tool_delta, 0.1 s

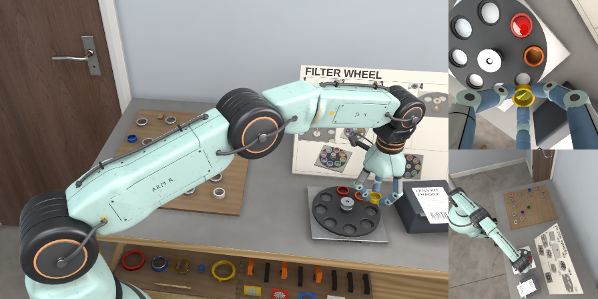R 351 753 746, 0 100 0, 99 1 16, 26, tips 0 -21 146, 18 11 147, -19 11 147. Base. Camera 829, -1 63 78, 100 2 0

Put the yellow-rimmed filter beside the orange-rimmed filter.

R501499503500500500485t500506498i494496498m508495497 B500500500
